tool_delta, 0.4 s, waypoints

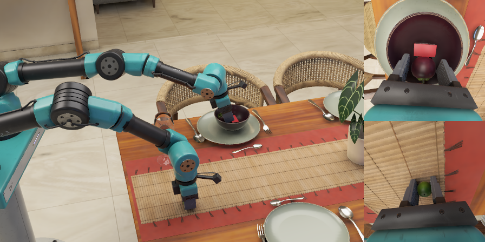R -13 1147 1202, 6 100 2, 21 0 -98, 28. L 148 1089 1642, 30 95 4, 14 0 -99, 63. Camera 1163, -2 56 83, 100 3 0

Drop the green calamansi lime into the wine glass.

R501491470500502501499 L501500467498501503505
